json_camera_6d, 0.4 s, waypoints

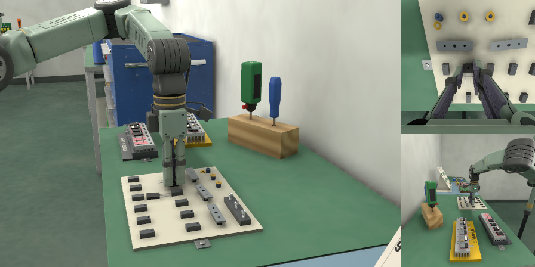R -59 85 853, 2 95 31, 24 29 -92, 19. Base. Camera 1130, -1 -95 -30
{"arm": {"position": [-0.059, 0.085, 0.853], "rotation": [0.969, -0.091, 0.228, 0.245, 0.292, -0.924], "gripper": 0.019}, "base": [0.000, 0.000, 0.000]}

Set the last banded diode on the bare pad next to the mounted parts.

{"arm": {"position": [-0.067, 0.042, 0.859], "rotation": [0.969, -0.091, 0.228, 0.245, 0.292, -0.925], "gripper": 0.012}, "base": [0.000, 0.000, 0.000]}
